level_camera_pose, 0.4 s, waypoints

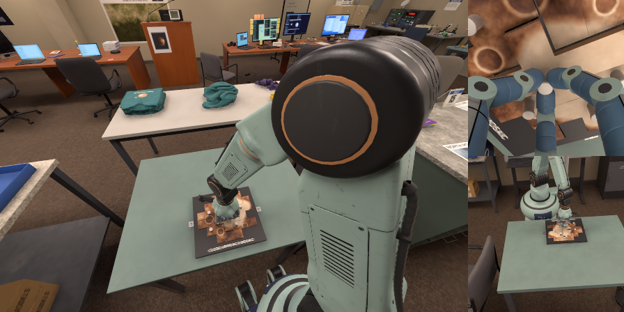R -30 617 268, -1 100 3, 64 -1 77, 6, tips 0 -11 145, 9 4 146, -11 6 145. Base. Camera 663, 0 71 70, 100 0 0
R492654317499600503564499577006t500500500i500500500m500500500 B500500500

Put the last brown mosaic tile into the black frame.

R492657317499600503564499577007t500517490i478488484m522488485
